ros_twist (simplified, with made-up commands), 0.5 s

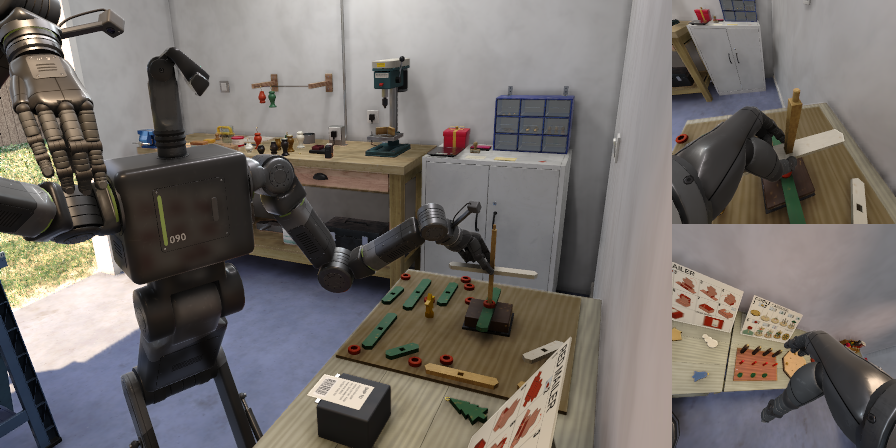R 439 -262 603, 0 0 -100, 100 0 0, 96, tips 15 -12 123, 21 106 124, 4 106 125, -13 107 122, -28 104 102. L 341 668 171, 53 32 -79, 52 -86 0, 13, tips 16 -27 124, 15 -64 125, 6 -45 63, -10 -43 55, -22 -42 51. Base. Camera 1117 -381 739, -77 55 -33, 60 80 -4

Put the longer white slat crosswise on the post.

right_twist: {linear: {x: 0.000, y: 0.000, z: 0.000}, angular: {x: 0.00, y: 0.00, z: 0.00}}
right_gripper: {position: 0.096}
right_thumb: {thumb_x: 0.000, thumb_y: 0.000, thumb_z: 0.000}
right_index: {index_x: 0.000, index_y: 0.000, index_z: 0.000}
right_middle: {middle_x: 0.000, middle_y: 0.000, middle_z: 0.000}
right_ring: {ring_x: 0.000, ring_y: 0.000, ring_z: 0.000}
right_little: {little_x: 0.000, little_y: 0.000, little_z: 0.000}
left_twist: {linear: {x: 0.000, y: -0.001, z: -0.146}, angular: {x: 0.00, y: 0.00, z: 0.00}}
left_gripper: {position: 0.000}
left_thumb: {thumb_x: 0.000, thumb_y: 0.000, thumb_z: 0.000}
left_index: {index_x: 0.000, index_y: 0.000, index_z: 0.000}
left_middle: {middle_x: 0.000, middle_y: 0.000, middle_z: 0.000}
left_ring: {ring_x: 0.000, ring_y: 0.000, ring_z: 0.000}
left_little: {little_x: 0.000, little_y: 0.000, little_z: 0.000}
cmd_vel: {linear: {x: 0.000, y: 0.000}, angular: {z: 0.000}}
